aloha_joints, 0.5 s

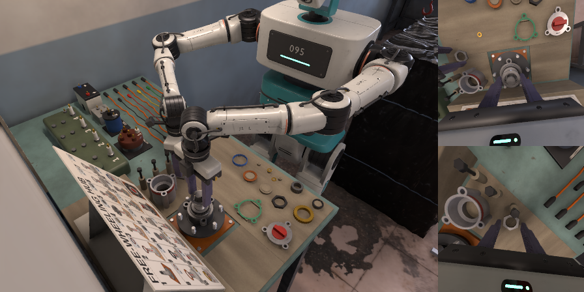R joints 76 41 -91 96 79 -81 -62, 472 -197 848, 0 0 -100, -89 -46 0, 56. L joints 91 -4 -95 44 94 -87 42, 573 -7 945, 0 0 -100, 10 100 0, 51. Torso joints 391. Base. Camera 919 358 1602, -56 -47 -68, -65 76 1
[1.581, -0.066, -1.650, 0.772, 1.635, -1.526, 0.739, 0.40, 1.330, 0.723, -1.588, 1.679, 1.371, -1.413, -1.075, 0.44, 0.391, 0.000, 0.000, 0.000]

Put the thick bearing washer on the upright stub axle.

[1.521, -0.070, -1.661, 0.761, 1.599, -1.477, 0.735, 0.32, 1.330, 0.724, -1.588, 1.679, 1.371, -1.413, -1.075, 0.44, 0.391, 0.000, 0.000, 0.000]
